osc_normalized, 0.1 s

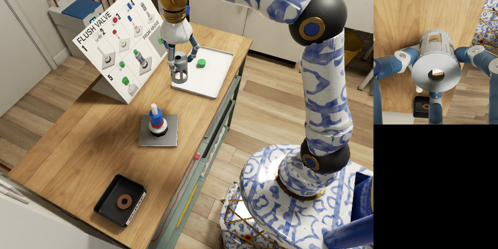R 538 -104 243, 0 -1 -100, -93 37 -1, 51, tips 0 -32 146, 29 17 146, -30 17 146. Base. Camera 248 400 761, 26 -48 -84, -90 -44 -3

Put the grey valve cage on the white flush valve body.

[0.023, 0.136, 0.014, -0.004, 0.009, 0.114, 0.49, 0.000, 0.000, 0.000, 0.000, 0.000, 0.000, 0.000, 0.000, 0.000, 0.000, 0.000, 0.000]
